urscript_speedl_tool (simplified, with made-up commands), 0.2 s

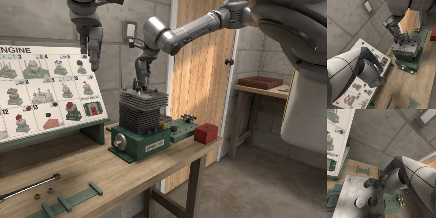R -81 167 872, 1 100 0, -38 0 93, 2, tips 17 39 134, 18 64 134, 7 49 68, -11 47 61. L -187 70 608, 0 100 0, 20 0 -98, 11, tips 15 -31 134, 16 -70 136, 7 -47 80, -11 -44 71. Base. Camera 422, 2 29 96, 100 -6 0

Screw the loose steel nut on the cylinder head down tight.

right: speedl(in_tool([-0.004, -0.002, -0.001, 0.01, 0.00, -1.91]), a=5)
right: rq_move(243)
right: set_thumb([-0.001, -0.011, 0.000])
right: set_index([0.000, 0.000, 0.000])
right: set_middle([0.000, 0.000, 0.000])
right: set_ring([0.000, -0.005, -0.001])
left: speedl(in_tool([0.003, 0.000, -0.001, 0.00, 0.00, 0.00]), a=5)
left: rq_move(228)
left: set_thumb([0.000, 0.000, 0.000])
left: set_index([0.000, 0.000, 0.000])
left: set_middle([0.000, 0.000, 0.000])
left: set_ring([0.000, 0.000, 0.000])
set_base([0.000, 0.000, 0.00])
